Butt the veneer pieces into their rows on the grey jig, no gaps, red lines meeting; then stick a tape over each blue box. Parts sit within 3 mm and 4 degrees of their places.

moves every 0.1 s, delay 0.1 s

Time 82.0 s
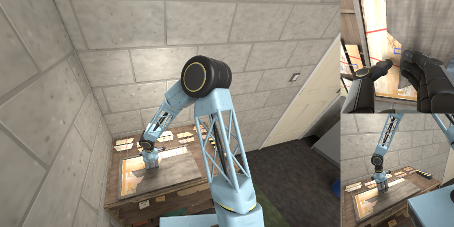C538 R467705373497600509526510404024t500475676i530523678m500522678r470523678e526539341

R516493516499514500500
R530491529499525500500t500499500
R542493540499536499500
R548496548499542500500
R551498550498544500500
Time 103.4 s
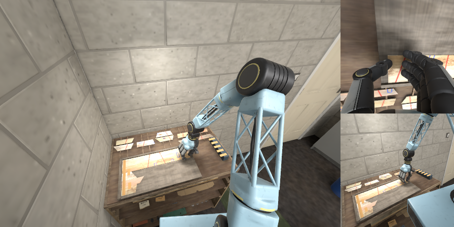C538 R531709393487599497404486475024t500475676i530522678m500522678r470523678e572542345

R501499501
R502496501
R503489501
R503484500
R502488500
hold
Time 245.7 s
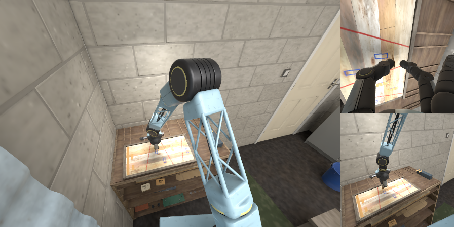C538 R470698411492594533476466591013t500480676i530623659m500517678r470625657e516538337

hold
hold
Rt500500499
Rt500499499
R500502498
R499505496
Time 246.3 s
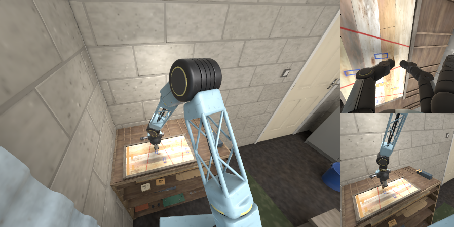C538 R470698411492594533476466591012t500481676i530623659m500517678r470625657e516538337

R499507495497500499500
R500506496493500498500
R502506497489500497500
R502505497486500497500e530517528
R500506496483500497500e526521529
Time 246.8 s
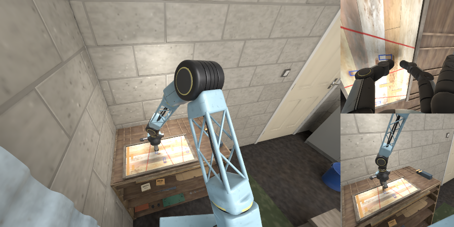C538 R470701409494597525476474594013t500480675i530623659m500517678r470625657e522541343

R500506496483500496500t500499501e522524529
R501505497484500496500e517524526
R500504498487500497500
R499503499489500498500
R501503500491500498500
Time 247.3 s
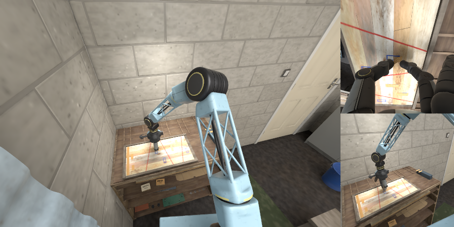C538 R470704407501600498475502597014t500479676i530623659m500517678r470625657e531552356

Rt500501500
hold
hold
hold
R500500500
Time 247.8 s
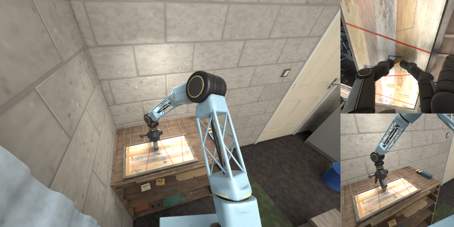C538 R471705407503599490475510596014t500480676i530623659m500517678r470625657e533556359

hold
hold
hold
hold
R500501498499499500500t500501499
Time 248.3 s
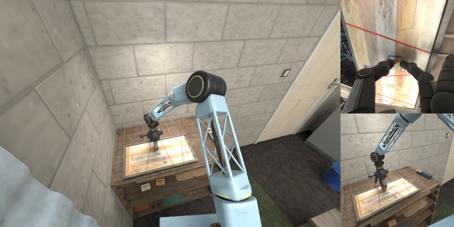C538 R471705406503599490475510596013t500480676i530623659m500517678r470625657e532556359

R501502497499498500500
R501503497
R501504498
R500504498t500499500
R500505499
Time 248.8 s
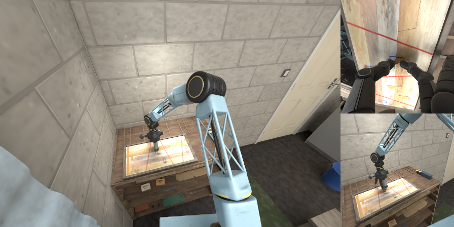C538 R471706405503599489474511596012t500481675i530623659m500517678r470625657e533557360

R501505498
R501505498
R500505499
R500504500
R500503500t500499501
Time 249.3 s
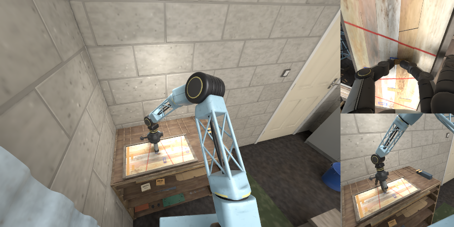C538 R471709405503599489474511596013t500480675i530623659m500517678r470625657e532558360

R500502499i500502498
R500503499501500500500i500501499r500499501
R500504500t500501499r500498502
R500504499501500501500t500501499i500500499
Rm500500501
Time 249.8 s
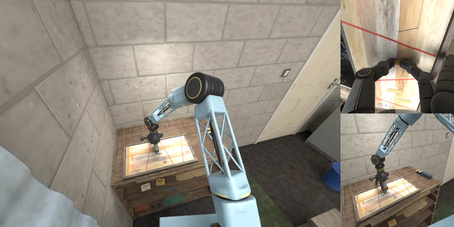C538 R471710405503600490474510596013t500479676i530622660m500515677r470624658e531558361

hold
R500503499
Ri500503498r500499501
R501503496t500499500m500504501r500499500
R501503494t500497500m500507501r500501499
